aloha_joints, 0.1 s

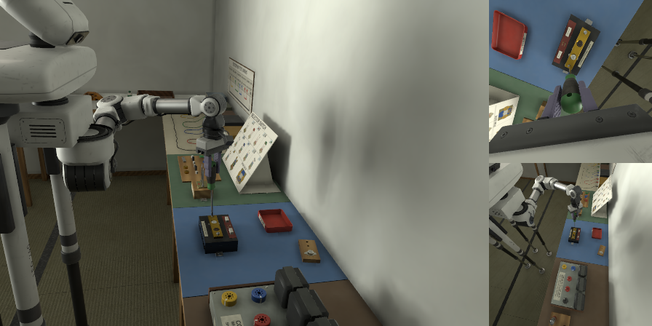R joints -95 99 75 120 74 98 18, 575 220 227, 1 0 -100, -72 -69 -1, 31. Torso joints 661. Base. Camera 491 -907 709, 16 92 -37, 99 -14 7
[-1.662, 1.736, 1.301, 2.102, 1.292, 1.702, 0.321, 0.28, 0.661, 0.000, 0.000, 0.000]

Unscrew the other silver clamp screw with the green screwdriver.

[-1.660, 1.735, 1.302, 2.092, 1.292, 1.706, 0.816, 0.20, 0.661, 0.000, 0.000, 0.000]
